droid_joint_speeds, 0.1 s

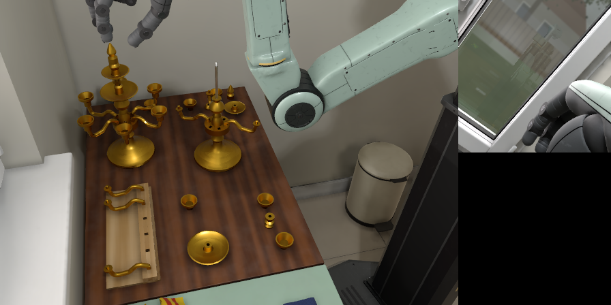R joints 17 51 120 1 -109 -2, 696 -173 677, 39 -15 -91, 88 -23 42, 23, tips 20 35 148, 31 77 150, 8 77 150, -13 49 79. Torso joints 795. Base. Camera 818 476 1009, -32 -66 -68, -90 43 0

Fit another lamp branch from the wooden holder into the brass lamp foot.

[-0.01, -0.06, 0.02, -0.01, 0.04, 0.00, 0.80, 0.000, 0.000, 0.000, 0.000, 0.000, 0.000, 0.000, 0.000, 0.000, 0.000, 0.000, 0.000, -0.094, 0.000, 0.000, 0.00]
